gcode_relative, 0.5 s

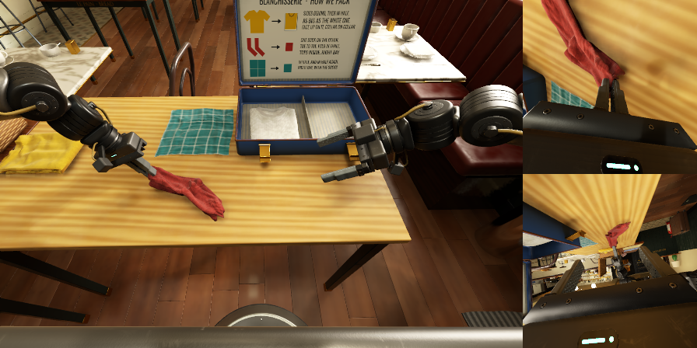R 475 -149 167, 6 85 -53, -100 7 0, 100. L 515 314 66, 4 -37 -93, -10 92 -37, 5. Base. Head 0 52. Camera 125 0 558, 61 0 -79, 0 -100 0

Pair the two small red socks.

T2 G91 G1 X-5.3 Y15.0 Z-17.3 A-1.3 B0.1 C5.6 S4.3
